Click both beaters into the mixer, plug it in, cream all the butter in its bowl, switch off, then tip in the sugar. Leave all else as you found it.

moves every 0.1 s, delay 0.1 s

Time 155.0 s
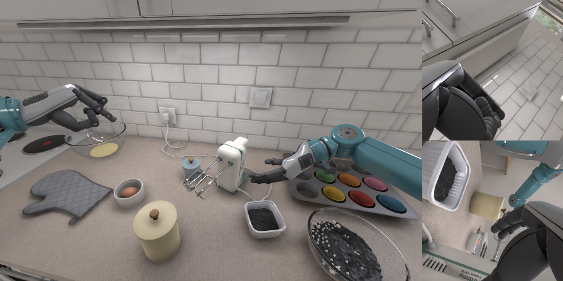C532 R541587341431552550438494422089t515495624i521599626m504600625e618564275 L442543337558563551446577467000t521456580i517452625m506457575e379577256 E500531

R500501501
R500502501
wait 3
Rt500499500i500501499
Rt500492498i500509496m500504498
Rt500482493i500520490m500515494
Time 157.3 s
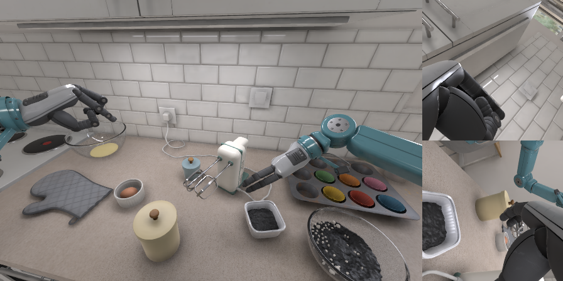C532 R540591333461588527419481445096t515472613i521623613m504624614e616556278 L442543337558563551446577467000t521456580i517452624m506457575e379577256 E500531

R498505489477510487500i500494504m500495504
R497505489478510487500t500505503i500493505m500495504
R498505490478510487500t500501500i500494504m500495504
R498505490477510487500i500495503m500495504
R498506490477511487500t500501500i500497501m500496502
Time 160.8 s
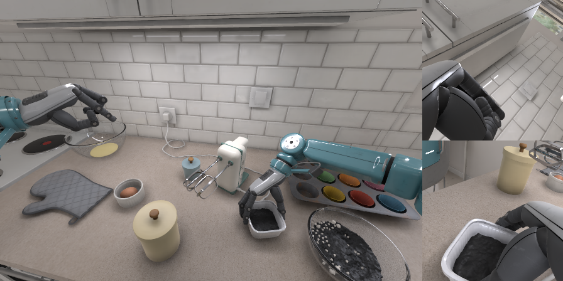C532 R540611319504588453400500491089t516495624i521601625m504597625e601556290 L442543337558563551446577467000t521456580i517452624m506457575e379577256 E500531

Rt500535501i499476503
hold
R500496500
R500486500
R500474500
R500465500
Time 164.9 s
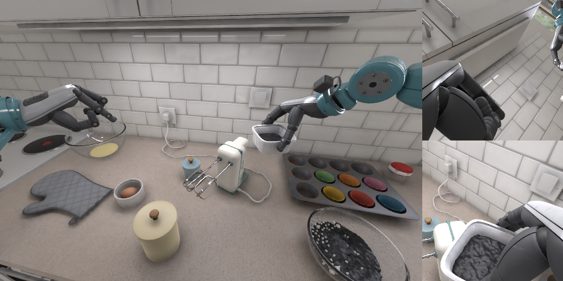C532 R544559345453588494487500599088t516494624i520600625m504595625e619522269 L442543337558563551446577467000t521456580i517452624m506457575e379577256 E500531

B504513503
B507521505
Rt499537501 B509527506
B511534507
B512540508
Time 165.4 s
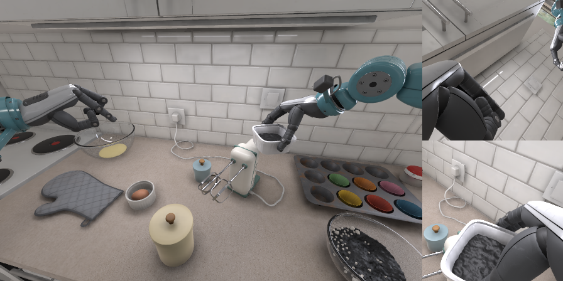C532 R544559345453588494487500599089t516494624i520600625m504596625e621522268 L442543337558563551446577467000t521456580i517452624m506457575e381577256 E500531

B514545510
B516550511
B517555511
B518558512
B519561513
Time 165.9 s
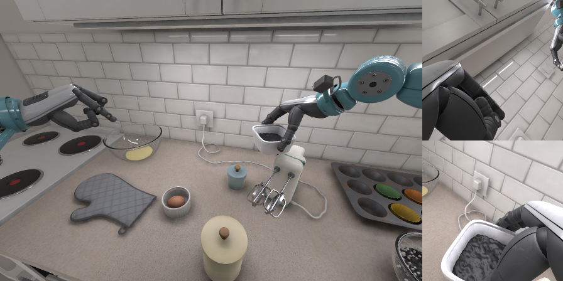C532 R544559345453588494487500599089t515494624i520600625m504596625e622522267 L442543337558563551446577467000t521456580i517452624m506457575e382577255 E500531

B520563514
B520565514
B520566514
B520566514
B520565514
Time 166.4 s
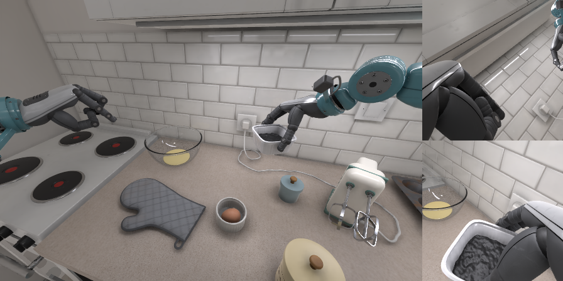C532 R544559345453588494487500599089t515494624i520600625m504596625e623522267 L442543337558563551446577467000t521456580i517452624m506457575e383577255 E500531

B520563513
B519561513
B518558513
B517554512
B515549510
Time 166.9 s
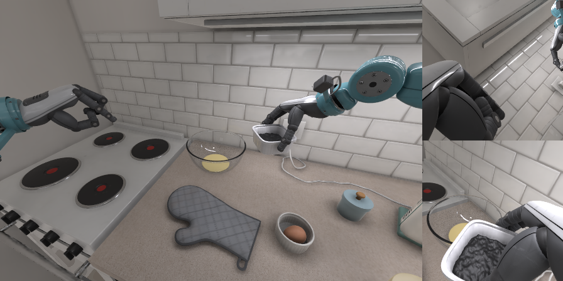C532 R544559345453588494487500599089t515494624i520600625m504596625e622522267 L442543337558563551446577467000t521456580i517452624m506457575e383577255 E500531

B514544509
B512539508
B510533507
B508526506
B507519504
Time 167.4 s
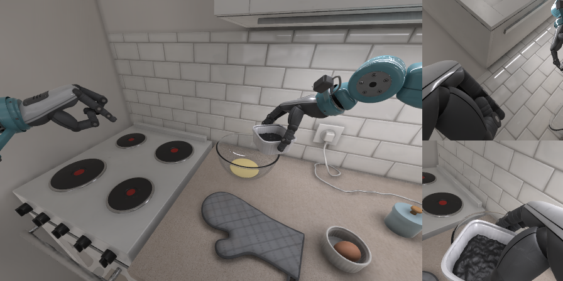C532 R544559345453588494487500599089t515494624i520600625m504596625e621522268 L443543337558563551446577467000t521456580i517452624m506457575e381577256 E500531

B504512503
B502506501
hold
hold
hold
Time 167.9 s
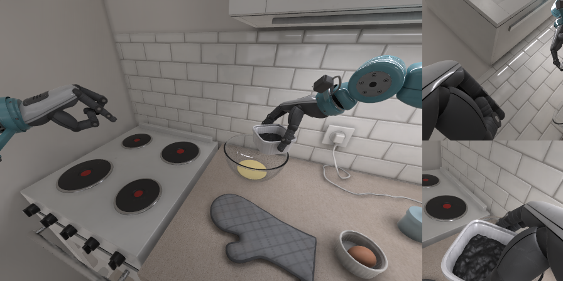C532 R544559345453588494487500599089t515494624i520600625m504596625e618522269 L442543337558563551446577467000t521456580i517452625m506457575e379577256 E500531

hold
hold
hold
hold
R507509517
R513519533
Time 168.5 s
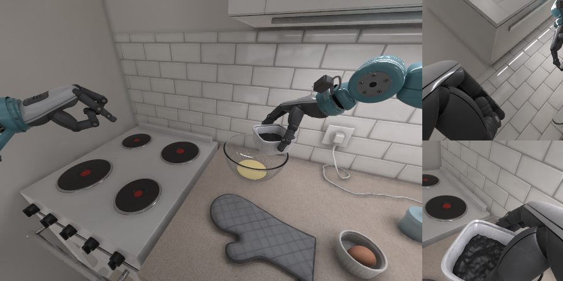C532 R544559345453588494487500599089t515494624i520600625m504596625e619522269 L442543337558563551446577467000t521456580i517452625m506457575e379577256 E500531

R516525541
R516524541t499537501i500478503
R515523540
R515523540e480518524
R515523541e476518524
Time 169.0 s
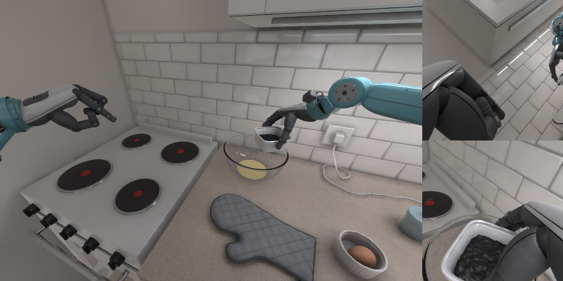C532 R552571365453588493487500599089t514494624i521600625m504596625e612531280 L442543337558563551446577467000t521456580i517452624m506457575e379577256 E500531

R515521539501499498500e471517525
R511513525502496492500e474508520
R506503512503493485500t502537501e479498513
R503497506504492482500
R501497505505491481500
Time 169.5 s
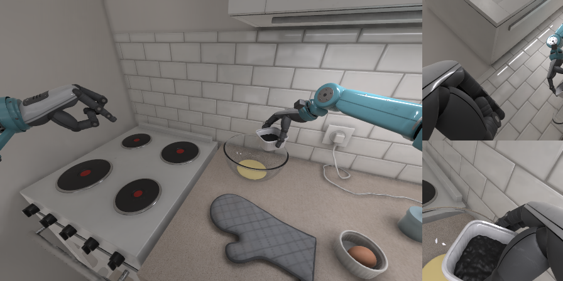C532 R558580380463593492481500598089t513494624i521600625m504596625e599537290 L442543337558563551446577467000t521456580i517452624m506457575e379577256 E500531

R501499505505491481500
R500499505505492483500t503537501
R500499503504495489500
hold
hold
